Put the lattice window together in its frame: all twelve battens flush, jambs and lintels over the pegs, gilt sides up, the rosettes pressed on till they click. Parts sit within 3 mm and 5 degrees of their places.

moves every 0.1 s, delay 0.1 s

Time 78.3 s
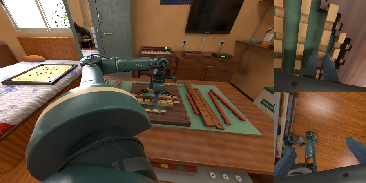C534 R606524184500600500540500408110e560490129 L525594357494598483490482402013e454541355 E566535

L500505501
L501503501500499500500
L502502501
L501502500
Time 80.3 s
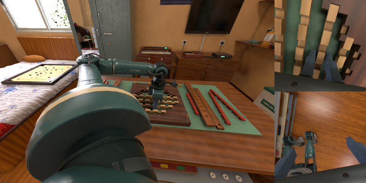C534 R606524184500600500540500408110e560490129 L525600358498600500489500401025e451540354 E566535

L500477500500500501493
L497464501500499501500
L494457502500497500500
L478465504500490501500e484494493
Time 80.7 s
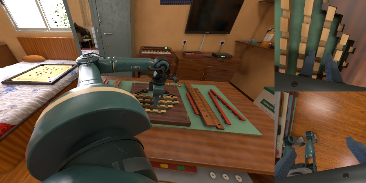C534 R606524184500600500540500408110e560490129 L525591358498600500489500401020e451539354 E566535

L459480508500481502500
L445493511499475503500
L440498512499472503500
L440500512499472503500
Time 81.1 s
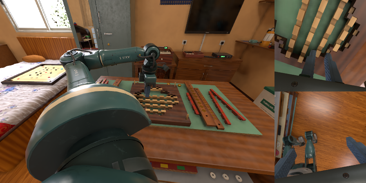C534 R606524184500600500540501408110e560490129 L510581361496600499514500401020e439534347 E566535

L440500511499472503500e465486464
L440500511498473503500e470489465
L440500512498473503500e475491467
L441500512498472503500e479491469
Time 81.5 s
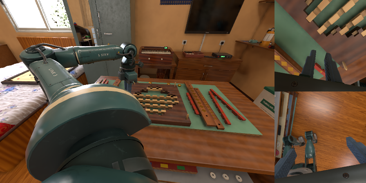C534 R606524184500600501540501408110e560490129 L484581366493600495552499415020e423527332 E566535

L441500511498472503500e483491471
L441500511498473502500e487493475
L440500512498473502500e490495479
L442500512498473502500e493497485
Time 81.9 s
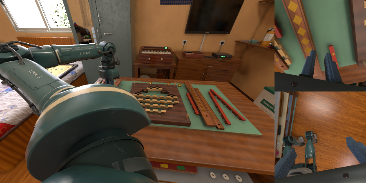C534 R606524184500600501540501408110e560490129 L459581371493599489582499443020e415524319 E566535

L442501511497473502500e495499489
L449508508498476502500
L459520504498481501500
L475527501499488501500
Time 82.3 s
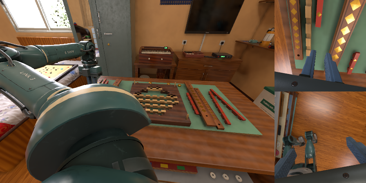C534 R606524184500600501540501408110e560490129 L436582375497598483598499478020e413524314 E566535

L489527498
L497519498
L500509499
L501502500500500500500
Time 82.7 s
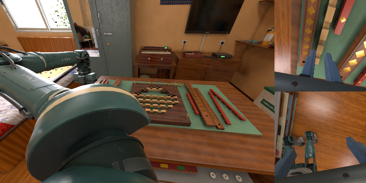C534 R606524184500600501540501408110e560490129 L429593375499598481599499489020e412526314 E566535

hold
hold
L500504499
L500511497e498507499
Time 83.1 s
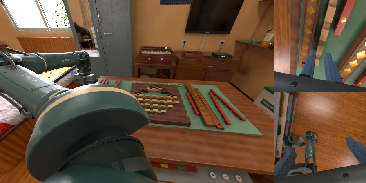C534 R606524184500600500540501408110e560490129 L429593375499598481599499489020e412526314 E566535

L500516497
L500516497
L500513497
L500510498
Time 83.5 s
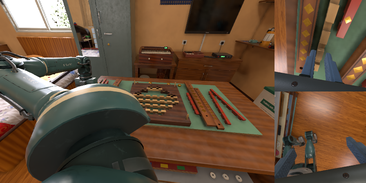C534 R606524184500600500540500408110e560490129 L429600374499598481599499489020e412529314 E566535

hold
L500502500
L500500500500500500487
hold
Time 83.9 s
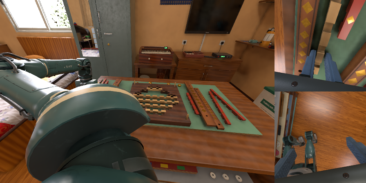C534 R606524184500600500540500408110e560490129 L429602373499598481599499489018e411529314 E566535

L500500500
hold
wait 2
L500486500
L500471500
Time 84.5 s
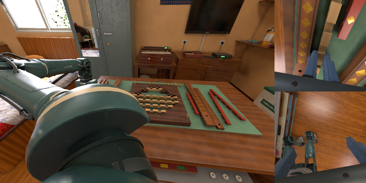C534 R606524184500600500540500408110e560490129 L429601373499598481599499489013e411529314 E566535

L501459500e500488494
L504456501500502500500
L519464503500510501500
L536476506500519502500
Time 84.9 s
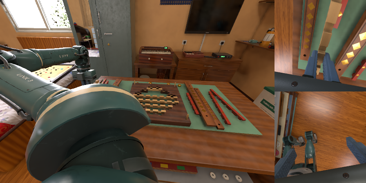C534 R606524184500600500540500408110e560490129 L430584374498598482599499486013e412525312 E566535

L551488509500525503500
L556496510501528503500e515502529
L558499511502530503500e517506532
L559500511502530502500e521506534
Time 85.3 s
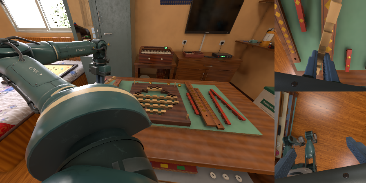C534 R606524184500600500540500408110e560490129 L451579377487598486587504451013e417521321 E566535

L559500511502530502500e525507536
L559500511502530502500e528511536
L559499512503530502500e532513536
L560500512503529502500e534519535
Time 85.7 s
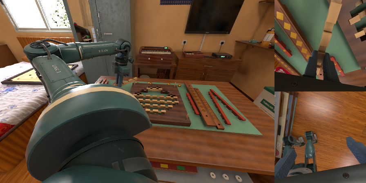C534 R606524184500600500540500408110e560490129 L476579382479598496557509418013e427525335 E566535

L560500512503529501500
L560500512503530501500
L559501512503529501500
L556505511504527500500
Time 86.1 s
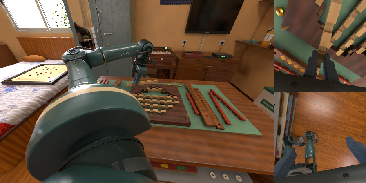C534 R606524184500600500540500408110e560490129 L501579387478597510517513402013e443534349 E566535

L544517509503521500500
L528529506502514500500
L513531503501507499500
L504526501
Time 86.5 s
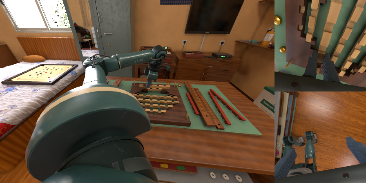C535 R606524184500600500540500408110e560490129 L518588390482597518490517402013e457542356 E566535

L500515500
L500505499500500500500
hold
L500500500
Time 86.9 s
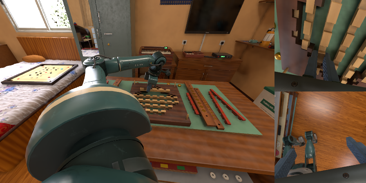C534 R606524184500600500540501408110e560490129 L518593390483597519489517402013e457543356 E566535

hold
L500503500
L500504500
L500504499500501501500
L501502499
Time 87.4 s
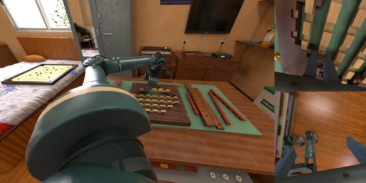C534 R606524184500600500540501408110e560490129 L518594390483597519489517402013e457543356 E566535

L501502500500501500500
L500502501500500499500
L500502500499499499500
L500502499497499500500
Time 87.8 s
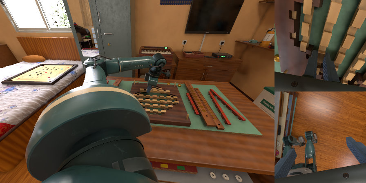C534 R606524184500600500540500408110e560490129 L518595390483597519488517402013e457543356 E566535

L500503499494499500500
L500504500491499500500
L500505500491500500500
L500506500493500500500
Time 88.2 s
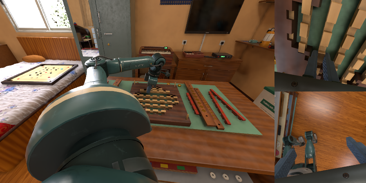C534 R606524184500600500540500408110e560490129 L518596390483598511489509401013e458544356 E566535

L500506500495500500500
L500506500496500501500
L500504500
hold
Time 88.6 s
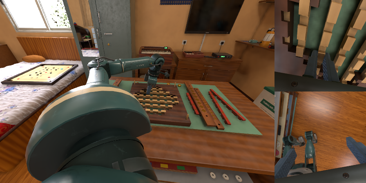C534 R606524184500600500540500408110e560490129 L518599390482598502489500401013e460546357 E566535

hold
L500501501500500500514
L500501501500500500505
hold
